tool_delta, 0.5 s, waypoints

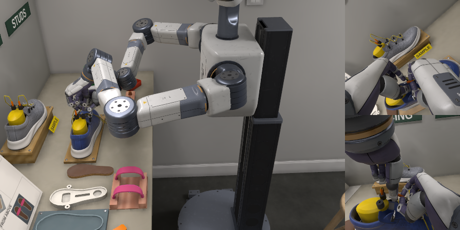R -372 743 1181, -42 66 -63, -91 -27 32, 0, tips 17 37 106, 19 53 108, 7 45 63, -10 43 56, -22 41 51. L -368 719 1167, 2 100 -6, 100 -2 4, 4, tips 15 -33 124, 15 -60 126, 6 -44 74, -10 -40 66, -22 -39 59. Base. Camera 870, -1 54 84, 100 1 0

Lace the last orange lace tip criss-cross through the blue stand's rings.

R493489492490485495501t502508496i502491495m500499500r500500500l501499501 L483517490508513504501t500501500i500500500m500500500r500500500l500500500 B500500500
